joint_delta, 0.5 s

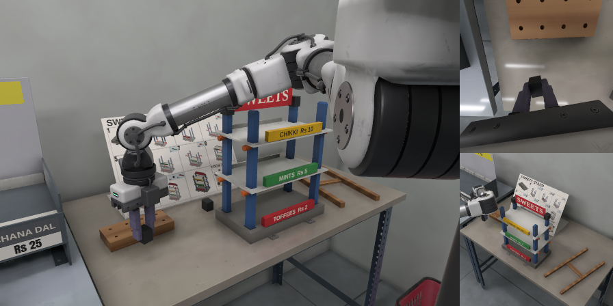R joints 40 98 -111 107 -89 68 51, 705 86 81, 0 0 -100, 25 -97 0, 23. Torso joints 662. Base. Camera 104 289 457, 77 -56 -31, -58 -81 1

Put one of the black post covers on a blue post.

R595606620566622571498490 B500500500
